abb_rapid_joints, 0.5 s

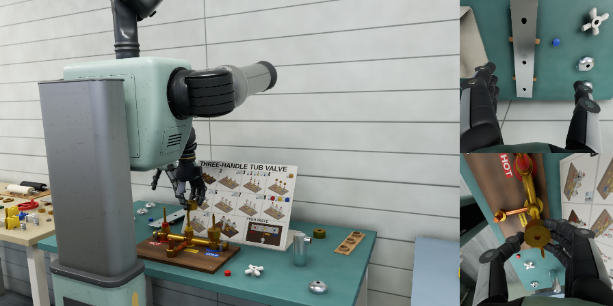R joints 99 4 -110 128 -71 -7 -141, 311 -2 168, 5 -1 -100, 99 -13 5, 39, tips 0 -27 145, 23 21 145, 0 29 147, -23 18 145. L joints 89 45 -106 95 -73 -3 46, 537 268 135, 1 0 -100, 8 100 0, 126, tips 0 76 145, 23 -73 146, 0 -74 147, -23 -75 147. Torso joints 824. Base. Camera -732 -697 545, 88 45 -17, 45 -89 -4
T_ROB_R: MoveAbsJ [99.2,3.6,-110.3,127.9,-71.0,-6.9,-140.6], vmax, fine, tool0;
T_ROB_R: g_MoveTo 38.9;
T_ROB_R: Set_thumb [0.0,-27.4,145.2];
T_ROB_R: Set_index [23.0,21.0,144.9];
T_ROB_R: Set_middle [0.0,29.2,147.2];
T_ROB_R: Set_ring [-23.0,18.0,145.0];
T_ROB_L: MoveAbsJ [89.4,44.7,-105.8,95.2,-73.4,-2.6,45.5], vmax, fine, tool0;
T_ROB_L: g_MoveTo 126.1;
T_ROB_L: Set_thumb [0.0,75.6,144.8];
T_ROB_L: Set_index [23.0,-73.4,146.5];
T_ROB_L: Set_middle [0.0,-74.1,146.6];
T_ROB_L: Set_ring [-23.0,-74.5,146.6];
Set_torso [823.6];
Set_base [0.0,0.0,0.0];

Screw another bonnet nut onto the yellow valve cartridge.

T_ROB_R: MoveAbsJ [96.1,0.8,-112.6,124.1,-70.0,-9.7,-141.6], vmax, fine, tool0;
T_ROB_R: g_MoveTo 23.7;
T_ROB_R: Set_thumb [0.0,-16.6,142.6];
T_ROB_R: Set_index [23.0,19.0,144.9];
T_ROB_R: Set_middle [0.0,16.2,144.2];
T_ROB_R: Set_ring [-23.0,18.5,145.0];
T_ROB_L: MoveAbsJ [89.4,44.7,-105.8,95.3,-73.4,-2.6,45.6], vmax, fine, tool0;
T_ROB_L: Set_thumb [0.0,75.0,145.5];
T_ROB_L: Set_index [23.0,-73.5,146.4];
T_ROB_L: Set_middle [0.0,-74.0,147.2];
T_ROB_L: Set_ring [-23.0,-74.2,146.8];
Set_base [0.0,0.1,0.0];
